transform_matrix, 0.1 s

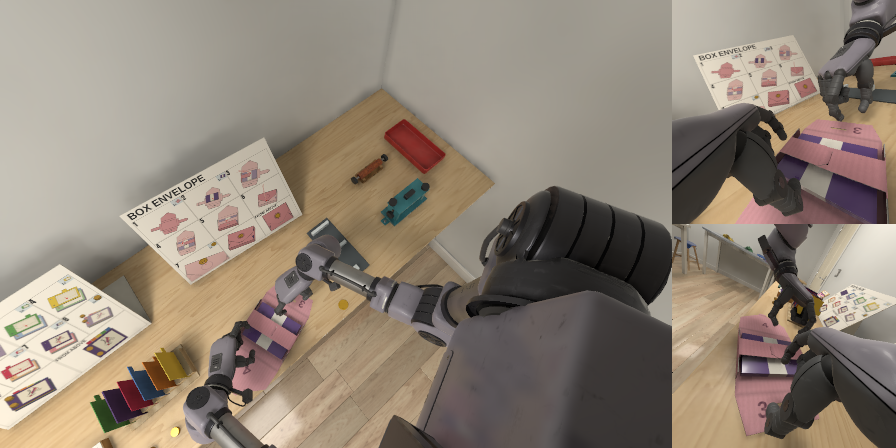R 354 -95 852, -7 23 -97, 52 84 16, 36, tips 16 11 118, 24 81 117, 5 43 74, -11 40 66, -27 38 59. L 412 49 855, -9 -45 -89, -73 63 -25, 36, tips 15 -11 116, 24 -81 118, 5 -43 74, -11 -40 66, -27 -38 59. Base. Camera 188 -50 1768, 18 -33 -93, -87 -49 0
right matrix: -0.853 0.517 -0.069 0.354 0.490 0.841 0.230 -0.095 0.177 0.162 -0.971 0.852; gripper: 0.036; thumb: 0.016 0.011 0.118; index: 0.024 0.081 0.117; middle: 0.005 0.043 0.074; ring: -0.011 0.040 0.066; little: -0.027 0.038 0.059
left matrix: -0.676 -0.732 -0.087 0.412 -0.628 0.634 -0.452 0.049 0.386 -0.251 -0.888 0.855; gripper: 0.036; thumb: 0.015 -0.011 0.116; index: 0.024 -0.081 0.118; middle: 0.005 -0.043 0.074; ring: -0.011 -0.040 0.066; little: -0.027 -0.038 0.059
base: 0.000 0.000 0.000

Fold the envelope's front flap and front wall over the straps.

right matrix: -0.849 0.528 0.030 0.373 0.518 0.820 0.242 -0.106 0.103 0.221 -0.970 0.852; gripper: 0.037; thumb: 0.016 0.011 0.115; index: 0.024 0.082 0.116; middle: 0.005 0.043 0.073; little: -0.027 0.037 0.059
left matrix: -0.598 -0.801 0.012 0.407 -0.685 0.503 -0.527 0.040 0.417 -0.324 -0.850 0.857; gripper: 0.034; thumb: 0.015 -0.014 0.116; index: 0.024 -0.078 0.117; ring: -0.011 -0.040 0.067
